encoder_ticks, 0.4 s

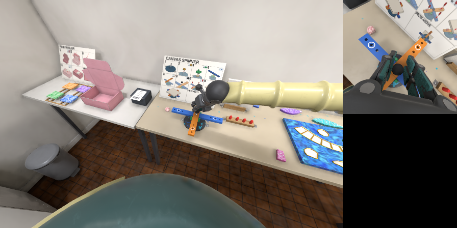R joints 108 21 78 122 70 59 66, 608 187 126, 40 39 -83, 70 -71 0, 29. Torso joints 546. Base. Camera 118 44 576, 58 38 -72, 55 -84 0
3279,2283,2934,3436,2847,2720,2797,29,546,0,0,2048

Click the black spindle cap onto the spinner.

3272,2281,2927,3438,2832,2718,2806,0,546,0,0,2048
